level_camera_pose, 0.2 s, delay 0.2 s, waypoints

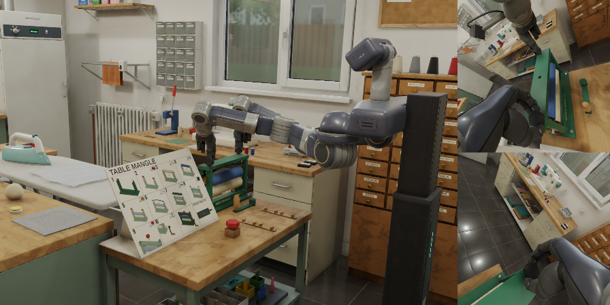R 55 433 1970, 0 100 1, 8 -1 100, 24, tips 14 27 124, 24 66 125, 6 66 125, -10 43 56, -22 42 50. L -64 431 1746, 0 100 1, -9 1 -100, 24, tips 17 -26 124, 24 -65 125, 6 -65 125, -11 -42 56, -22 -42 51. Base. Camera 644, 1 22 98, 100 -3 0
R514608743500600501508499600024t500500500i500500500m500500500r500500500l500500500 L484608686500600501491501400024t500500500i500500500m500500500r500500500l500500500 B500500500

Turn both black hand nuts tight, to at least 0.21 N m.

R513608743501600500505500600011t499499500 L484608686501600500494500400011t501501500i500499501r501500500l501501501 B500500499
